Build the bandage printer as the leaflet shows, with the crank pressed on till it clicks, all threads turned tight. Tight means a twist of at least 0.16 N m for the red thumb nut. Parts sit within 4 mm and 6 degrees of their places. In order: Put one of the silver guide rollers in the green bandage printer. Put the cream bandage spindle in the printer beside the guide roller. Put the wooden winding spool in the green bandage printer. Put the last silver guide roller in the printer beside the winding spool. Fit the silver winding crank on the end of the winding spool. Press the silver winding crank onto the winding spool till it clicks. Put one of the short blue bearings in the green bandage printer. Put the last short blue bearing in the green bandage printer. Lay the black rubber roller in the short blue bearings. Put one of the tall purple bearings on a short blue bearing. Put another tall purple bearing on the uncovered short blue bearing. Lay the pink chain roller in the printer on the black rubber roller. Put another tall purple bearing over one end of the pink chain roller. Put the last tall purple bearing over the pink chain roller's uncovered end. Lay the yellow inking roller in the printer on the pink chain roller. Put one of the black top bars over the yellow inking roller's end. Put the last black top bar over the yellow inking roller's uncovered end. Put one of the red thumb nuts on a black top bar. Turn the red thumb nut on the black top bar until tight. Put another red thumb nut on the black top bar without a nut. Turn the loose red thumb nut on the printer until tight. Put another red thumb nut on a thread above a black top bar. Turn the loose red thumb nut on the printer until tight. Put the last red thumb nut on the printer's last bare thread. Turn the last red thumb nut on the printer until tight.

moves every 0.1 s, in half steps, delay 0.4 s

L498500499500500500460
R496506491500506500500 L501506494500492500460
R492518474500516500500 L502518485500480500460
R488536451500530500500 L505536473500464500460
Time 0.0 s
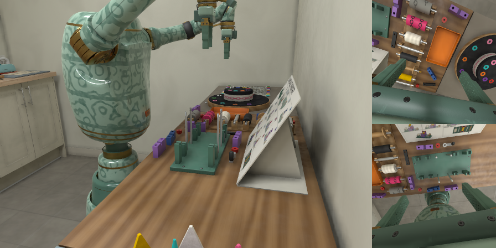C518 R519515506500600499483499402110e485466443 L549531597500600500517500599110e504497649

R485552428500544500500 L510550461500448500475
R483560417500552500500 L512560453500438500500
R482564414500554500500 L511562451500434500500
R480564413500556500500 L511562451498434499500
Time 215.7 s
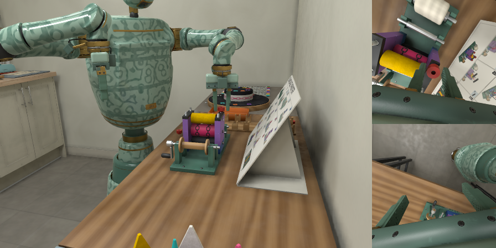C518 R436546464500600500468500595110e366506462 L533569498501600500600499506033e550507568

L500498500500456500500
L500500500499484502500
hold
hold
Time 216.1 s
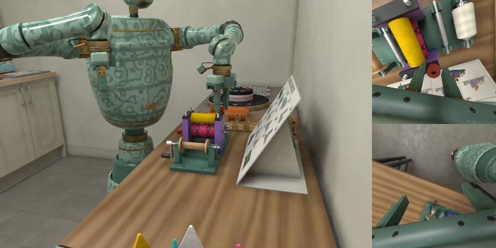C518 R436546464500600500468500595110e366506462 L533569499501600501569498572033e549501567

L499498502500506500487
L499498502500518500500
L501500503501548498500
L502500501499578497500
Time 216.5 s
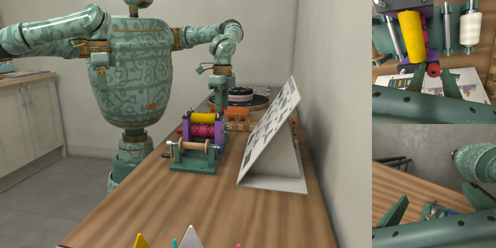C518 R436546464500600500468500595110e366506462 L533569498501600501559499581033e549500567

L502500501500602500500
L502500501500614500500
L502498501500616500500
L502498501500618500500
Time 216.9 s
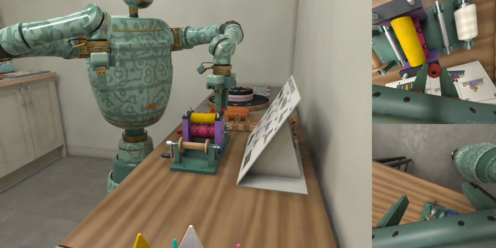C518 R436546464500600500468500595110e366506462 L533569498501600501577499564024e550501567

L503498502500618500500
L503498502498618499500
L503498502498618499500
L503498502501618498500
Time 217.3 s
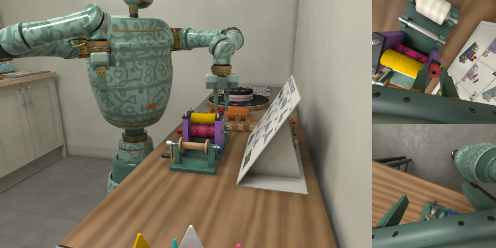C518 R436546464500600500468500595110e366506462 L533569498501600501599499486024e550508568

L503498502499618497500
L503498502499618497500
L504498500501618498500
L504498500500618500500
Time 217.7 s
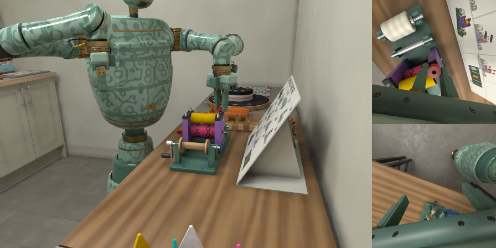C518 R436546464500600500468500595110e366506462 L532570498500600500562500421024e551514568

L504498500498618499500
L504498500498618499500
L504498500498618499500
L504498500498620499500
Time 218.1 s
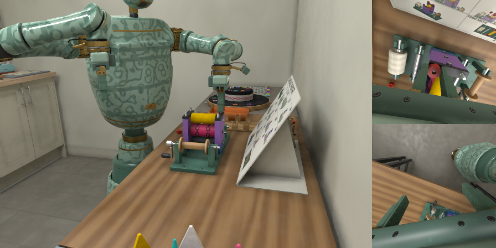C518 R436546464500600500468500595110e366506462 L532570498501600501468501405024e550520568

L504498500498620499500
L504498500499618497500
L503498499499618497500
L503498499500616500500e484530495
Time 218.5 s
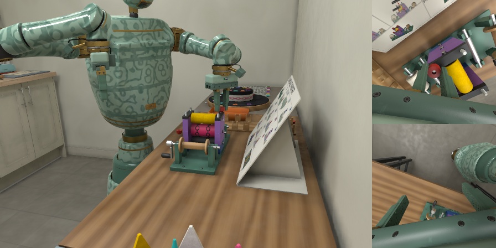C518 R436546464500600500468500595110e366506462 L532570499500600500407501464024e548526568

L502498501500604500500
L502498501500584500500
L502498501498550499500
hold
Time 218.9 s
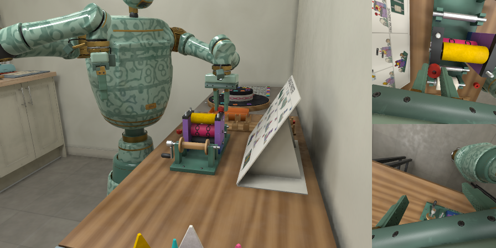C518 R436546464500600500468500595110e366506462 L532570499501600500413500549024e546531568

hold
hold
L502498501500468500510
L502498501500434500509
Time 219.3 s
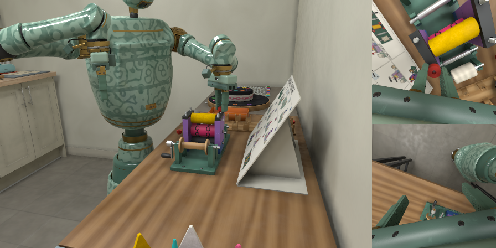C518 R436546464500600500468500595110e366506462 L532570498501600500448500585024e543536567

L502498501500410500500
L500498500500396500500
L498498499500388500500e510478504
L497500501500388500500
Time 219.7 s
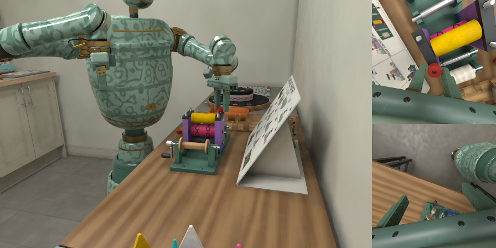C518 R436546464500600500468500595110e366506462 L533570499501600500441500581032e544535567

L499500502500388500500
L499498502500388500500
L500498500500388500500
L500498500500388500500
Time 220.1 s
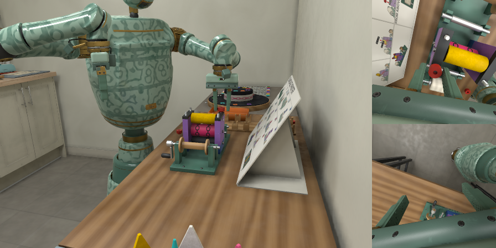C518 R436546464500600500468500595110e366506462 L533570498501600500402501520033e546530568

L499498502500388500500
L499498502500388500500
L500498500498388499500
L500498500498388499500
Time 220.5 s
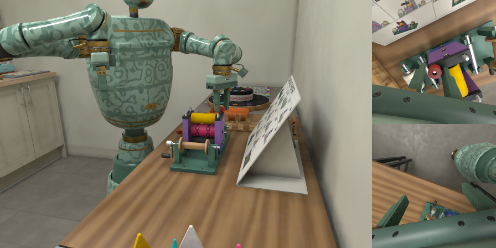C518 R436546464500600500468500595110e366506462 L533570498501600501426501433033e549524568

L499500502499388502500
L499500502499390502500
L500498500500390500500
L498498499500388500500
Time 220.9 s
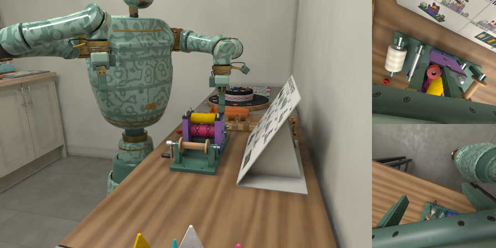C518 R436546464500600500468500595110e366506462 L533570498502600500500500400033e550518568

L497498501500388500500
L499498502500388500500
L499498502499388502500
L500500500499388502500
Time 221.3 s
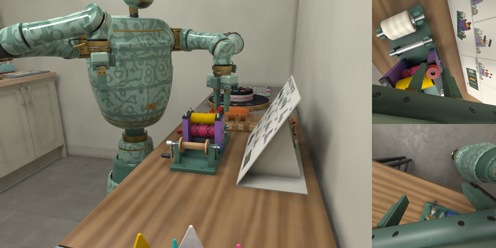C518 R436546464500600500468500595110e366506462 L533570498502600500566499425033e551512568

L502500501500388500500
L499498502500390500500
L499498502500402500500
L499498502500422500500
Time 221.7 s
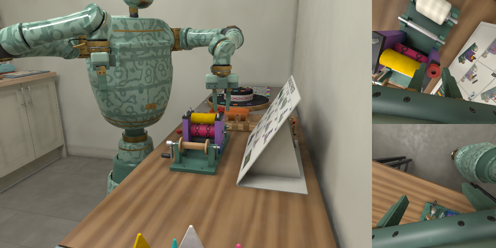C518 R436546464500600500468500595110e366506462 L533570498501600500600499509033e550506568

L500498500500456500500
L500500500500484500500
hold
hold
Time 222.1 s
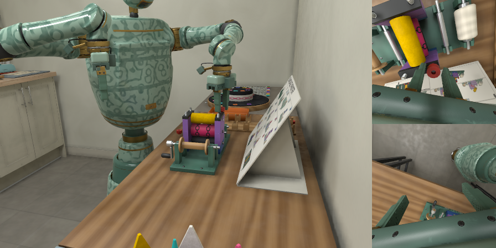C518 R436546464500600500468500595110e366506462 L533570498501600501566499575033e549500567

L499498502499506502487
L499498502500514500500
L499498502500540500500
L501498503500568500500
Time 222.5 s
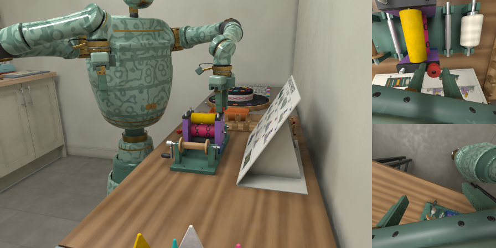C518 R436546464500600500468500595110e366506462 L533570498501600501555498583033e549499566

L501498503500590500495
L501498503500604500500
L501498503500610500500
L501498503500612500500
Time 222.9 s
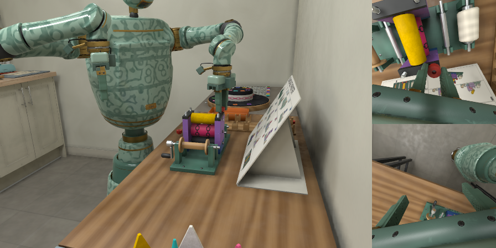C518 R436546463500600500468500595110e366506462 L533570498501600501571499570025e549500567

L502498504500612500500
L502498504500610500500
L503498502500610500500
L503498502501610498500
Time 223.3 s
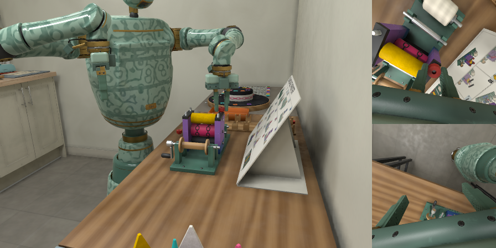C518 R436546463500600500468500595110e366506462 L533570498501600500600499501025e550506567

L503498502499610497500
L505498503498610499500
L505498503500612500500
L506498501499612497500
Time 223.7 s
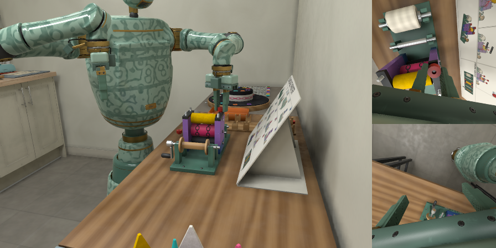C518 R436546464500600500468500595110e366506462 L532570498501600500569500428025e551512568

L504498500499610497500
L504498500499610497500
L504498500498610499500
L504498500498610499500
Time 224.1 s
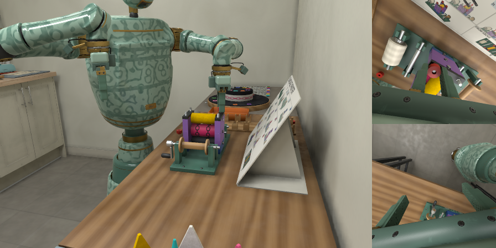C518 R436546464500600500468500595110e366506462 L532570498500600501494501400025e550518568

L504498500498612499500
L504498500498612499500
L504498500499610497500
L503498499499610497500e486530496
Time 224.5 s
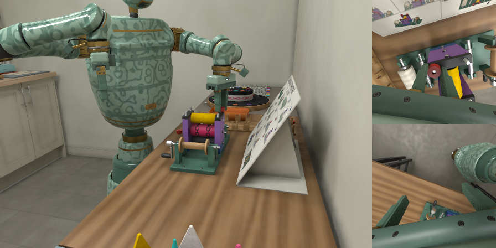C518 R436546464500600500468500595110e366506462 L532570499501600500423501436025e549524568

L503498499500610500500
L503498499500608500500
L503498499498596499500
L502498501498578499500
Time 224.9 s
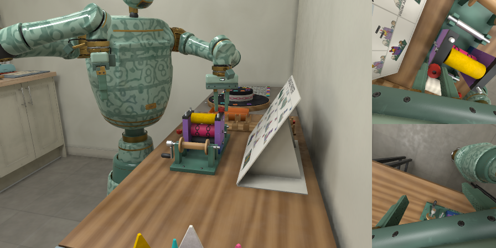C518 R436546464500600500468500595110e366506462 L532570499501600500401501512025e547529568

L502498501500546500500
hold
hold
hold
